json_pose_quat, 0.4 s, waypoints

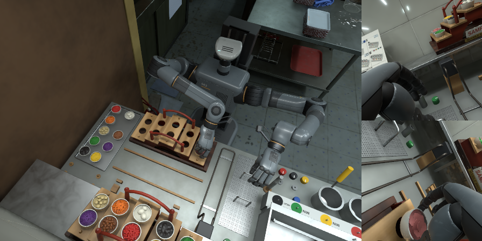R 510 94 892, 15 -29 -95, 92 39 3, 32, tips 16 13 124, 26 79 125, 6 44 66, -13 42 59. L 551 346 980, 44 -19 -88, -89 -21 -41, 36, tips 17 -20 124, 26 -73 125, 6 -73 125, -15 -73 121. Base. Camera 980 220 1869, -49 -25 -84, -49 87 3
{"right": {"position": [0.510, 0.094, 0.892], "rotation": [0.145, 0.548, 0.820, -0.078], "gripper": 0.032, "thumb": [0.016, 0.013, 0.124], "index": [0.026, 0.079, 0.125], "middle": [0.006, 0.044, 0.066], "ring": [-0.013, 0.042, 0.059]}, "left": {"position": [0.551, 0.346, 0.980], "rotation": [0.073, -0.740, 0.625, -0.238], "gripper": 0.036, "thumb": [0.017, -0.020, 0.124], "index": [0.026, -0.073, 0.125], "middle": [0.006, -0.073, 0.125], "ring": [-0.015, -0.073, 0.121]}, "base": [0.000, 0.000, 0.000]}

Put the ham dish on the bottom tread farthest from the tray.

{"right": {"position": [0.509, 0.095, 0.877], "rotation": [0.145, 0.548, 0.820, -0.077], "gripper": 0.017, "thumb": [0.018, 0.020, 0.124], "index": [0.026, 0.073, 0.124]}, "left": {"index": [0.026, -0.074, 0.125]}}
